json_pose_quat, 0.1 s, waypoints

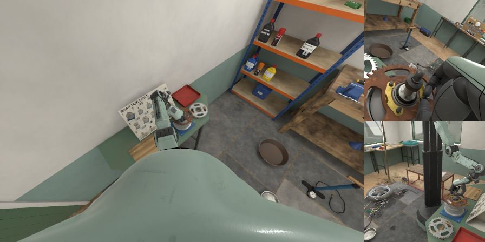R 636 -17 140, 7 -14 -99, -59 -81 8, 0, tips 22 42 128, 24 69 131, 8 52 85, -13 49 76. Base. Head -3 58. Camera 98 -4 973, 53 -3 -85, -5 -100 0
{"arm": {"position": [0.636, -0.017, 0.140], "rotation": [0.058, 0.949, -0.305, 0.053], "gripper": 0.000, "thumb": [0.022, 0.042, 0.128], "index": [0.024, 0.069, 0.131], "middle": [0.008, 0.052, 0.085], "ring": [-0.013, 0.049, 0.076]}, "base": [0.000, 0.000, 0.000], "head": [-0.055, 1.013]}

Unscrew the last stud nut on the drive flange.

{"arm": {"position": [0.637, -0.018, 0.140], "rotation": [0.047, 0.994, -0.077, 0.065], "thumb": [0.022, 0.049, 0.126], "index": [0.025, 0.062, 0.128], "middle": [0.008, 0.053, 0.080], "ring": [-0.013, 0.050, 0.071]}, "head": [-0.050, 1.011]}
